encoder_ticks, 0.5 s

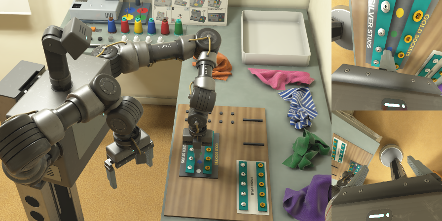R joints 153 31 -111 122 -73 52 -151, 373 -211 457, 0 0 -100, -50 -86 0, 110. L joints 91 41 -114 123 -70 -11 94, 414 270 58, 0 0 -100, 97 24 0, 0. Torso joints 748. Base. Camera 790 -993 1452, -28 70 -66, 94 35 -3
3792,2401,780,3439,1222,2638,333,110,3085,2509,754,3444,1252,1919,3118,0,748,0,0,2048

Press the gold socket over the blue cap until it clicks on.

3788,2398,778,3435,1222,2636,330,110,3062,2502,761,3311,1275,1948,3000,0,748,0,0,2048
